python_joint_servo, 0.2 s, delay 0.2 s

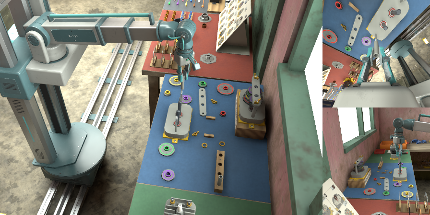R joints 9 101 103 103 0 -101 41, 697 -103 217, 0 0 -100, -77 -64 0, 14. Torso joints 628. Camera 788 -1183 1134, -12 69 -72, 99 17 0
arm.servo_j([0.157, 1.761, 0.103, 0.103, -0.002, -1.760, 0.722])
arm.gripper.move(0.014)
torso.move(0.628)

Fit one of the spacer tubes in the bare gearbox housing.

arm.servo_j([0.151, 1.753, 0.102, 0.102, 0.001, -1.753, 0.728])
arm.gripper.move(0.000)
